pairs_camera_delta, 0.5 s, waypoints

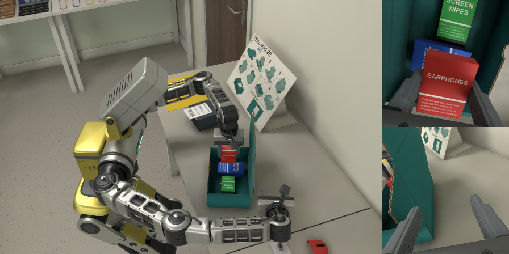R 271 212 1242, 10 -35 93, 99 1 -10, 66. L 149 108 1474, 6 74 67, -99 -2 11, 57. Base. Camera 1187, -6 -74 -67

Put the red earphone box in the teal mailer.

R: position x=+0 y=+0 z=+0 | L: position x=+3 y=+35 z=+30 rotation rx=+0.0 ry=-0.3 rz=-0.1 grip=-2 | base forward=+0 left=+0 turn_left=+0.0
